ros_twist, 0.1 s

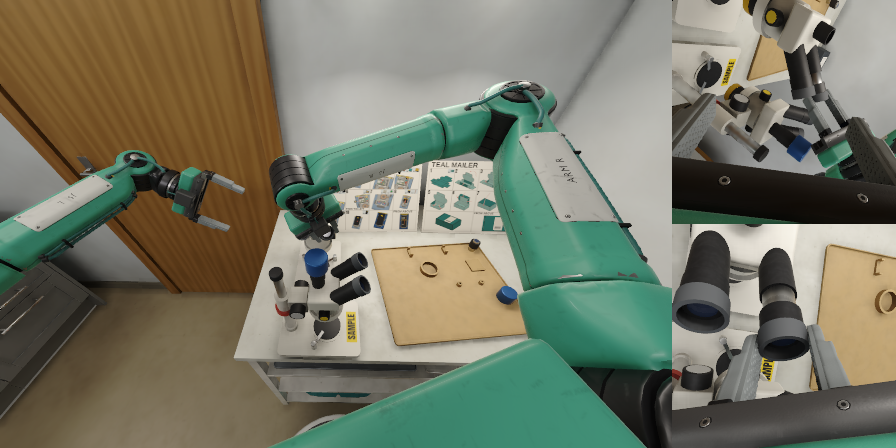R 519 -121 297, 26 -32 -91, 6 -94 35, 39. L 646 96 327, -29 -81 -50, 9 -55 83, 110. Base. Camera 136 -24 691, 70 -22 -68, -30 -95 0

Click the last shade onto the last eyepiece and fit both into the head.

right_twist: {linear: {x: 0.047, y: -0.015, z: -0.049}, angular: {x: 0.00, y: 0.00, z: 0.00}}
right_gripper: {position: 0.027}
left_twist: {linear: {x: 0.000, y: 0.000, z: 0.000}, angular: {x: 0.00, y: 0.00, z: 0.00}}
left_gripper: {position: 0.110}
cmd_vel: {linear: {x: 0.000, y: 0.000}, angular: {z: 0.00}}
